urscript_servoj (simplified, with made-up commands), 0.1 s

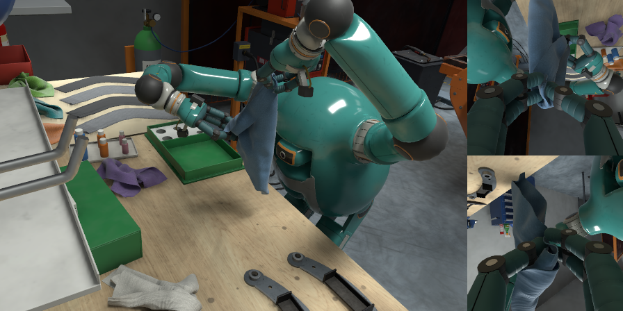R joints 117 55 -65 85 -18 78 20, 424 38 207, -59 72 -36, -78 -63 2, 0, tips 0 -6 143, 12 7 145, -12 9 146. L joints 144 72 -66 69 -28 109 39, 427 157 381, -25 -65 -72, 93 -37 2, 0, tips 0 6 143, 12 -9 146, -12 -9 145. Torso joints 374. Base. Camera 978 697 654, -56 -66 -51, -79 61 7
right: servoj([2.0418, 0.9524, -1.1428, 1.4798, -0.3160, 1.3579, 0.3455])
right: rq_move(255)
right: set_thumb([0.000, -0.006, 0.143])
right: set_index([0.012, 0.007, 0.145])
right: set_middle([-0.012, 0.009, 0.146])
left: servoj([2.5129, 1.2639, -1.1453, 1.1996, -0.4872, 1.9027, 0.6856])
left: rq_move(255)
left: set_thumb([0.000, 0.006, 0.143])
left: set_index([0.012, -0.009, 0.146])
left: set_middle([-0.012, -0.009, 0.145])
set_torso([0.374])
set_base([0.000, 0.000, 0.0000])

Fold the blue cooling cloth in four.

right: servoj([2.0889, 1.0030, -1.1582, 1.5092, -0.3526, 1.3280, 0.4098])
right: set_thumb([0.000, 0.002, 0.140])
right: set_index([0.012, 0.000, 0.142])
right: set_middle([-0.012, 0.002, 0.143])
left: servoj([2.5208, 1.2882, -1.1533, 1.2172, -0.5285, 1.8935, 0.6993])
left: set_thumb([0.000, -0.002, 0.139])
left: set_index([0.012, -0.002, 0.143])
left: set_middle([-0.012, -0.003, 0.143])
